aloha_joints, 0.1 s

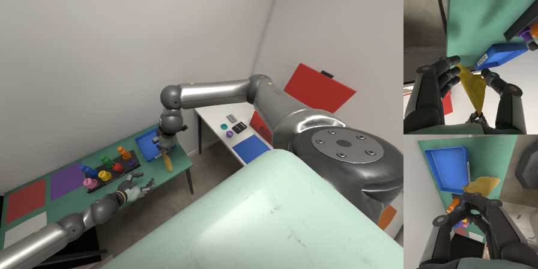R joints 66 37 -77 116 -79 -34 -24, 504 -83 229, 34 19 -92, -94 -4 -35, 0, tips 0 -8 145, 23 -6 143, 0 8 149, -23 -6 144. L joints 56 51 -108 112 -1 -23 -55, 458 65 100, 42 -58 -70, 91 27 32, 40, tips 0 30 145, 23 -28 147, 0 -28 146, -23 -28 146. Torso joints 871. Base. Camera 115 -39 807, 48 -32 -82, -55 -83 0
[0.969, 0.889, -1.893, 1.951, -0.020, -0.396, -0.960, 0.32, 0.000, 0.030, 0.145, 0.023, -0.028, 0.147, 0.000, -0.028, 0.146, -0.023, -0.028, 0.146, 1.160, 0.647, -1.349, 2.033, -1.378, -0.590, -0.419, 0.00, 0.000, -0.008, 0.145, 0.023, -0.006, 0.143, 0.000, 0.008, 0.149, -0.023, -0.006, 0.144, 0.871, 0.000, 0.000, 0.000]

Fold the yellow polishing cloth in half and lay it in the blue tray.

[0.969, 0.890, -1.893, 1.952, -0.020, -0.397, -0.959, 0.31, 0.000, 0.030, 0.145, 0.023, -0.027, 0.147, 0.000, -0.028, 0.146, -0.023, -0.029, 0.146, 1.221, 0.685, -1.429, 2.044, -1.283, -0.535, -0.569, 0.00, 0.000, 0.005, 0.139, 0.023, -0.006, 0.143, 0.000, -0.007, 0.143, -0.023, -0.006, 0.144, 0.871, 0.000, 0.000, 0.000]
